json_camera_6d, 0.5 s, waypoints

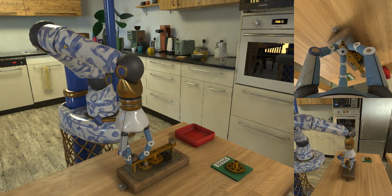R -39 165 621, 2 95 32, 44 -29 85, 29, tips 0 -22 146, 20 11 147, -19 12 147. Base. Camera 1288, -2 -95 -31
{"arm": {"position": [-0.039, 0.165, 0.621], "rotation": [-0.897, -0.124, 0.424, 0.441, -0.293, 0.848], "gripper": 0.029, "thumb": [0.000, -0.022, 0.146], "index": [0.020, 0.011, 0.147], "middle": [-0.019, 0.012, 0.147]}, "base": [0.000, 0.000, 0.000]}

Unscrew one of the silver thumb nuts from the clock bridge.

{"arm": {"position": [-0.040, 0.165, 0.621], "rotation": [0.027, -0.317, 0.948, 0.999, -0.009, -0.032], "gripper": 0.030, "thumb": [0.000, -0.023, 0.146], "index": [0.020, 0.011, 0.147], "middle": [-0.020, 0.012, 0.146]}, "base": [0.000, 0.000, 0.000]}
